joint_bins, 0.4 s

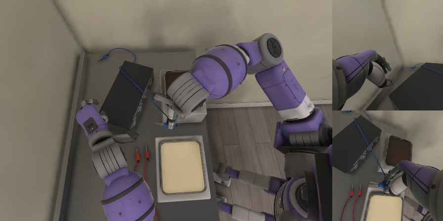R joints 149 30 -92 90 108 -106 149, 513 -81 196, 2 50 -87, 5 -87 -50, 6, tips 13 36 124, 25 56 126, 6 57 125, -10 43 56. L joints 122 18 -75 60 74 -31 25, 763 -40 195, 36 -48 -80, -78 30 -54, 24, tips 15 -27 125, 24 -66 125, 6 -66 125, -10 -40 67. Torso joints 338. Base. Camera 480 96 749, 11 -36 -93, -93 -35 3

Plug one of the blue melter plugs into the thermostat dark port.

128 128 128 128 128 128 129 0 128 128 128 128 128 128 128 128 128 128 128 128 128 129 128 129 128 128 128 63 128 128 128 128 128 128 128 128 128 128 128 128 128 128 128 128
